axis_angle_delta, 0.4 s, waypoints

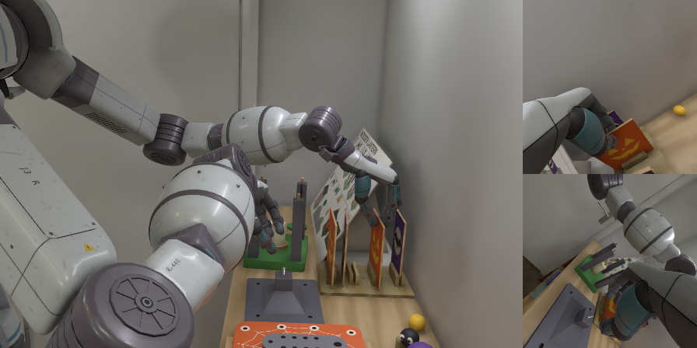R 543 37 985, 47 6 -88, 24 95 20, 40, tips 21 28 153, 30 88 155, 5 88 155. L 815 115 984, 14 -3 -99, -97 21 -14, 2, tips 21 -45 153, 30 -67 155, 6 -67 155. Base. Camera 335 -972 1414, 17 95 -27, 98 -17 2

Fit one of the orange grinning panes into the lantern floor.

right position: 0.0 0.0 0.0; rotation: 0.57 -0.34 0.74 0.1; gripper: 3.9; index: 0.0 0.0 0.0; middle: 0.0 -0.1 0.0
left position: 0.1 0.0 3.3; gripper: 0.0; thumb: 0.2 -1.8 -0.6; index: -0.1 0.9 -0.4; middle: 0.0 0.6 -0.3
base: 0.0 0.0 0.0
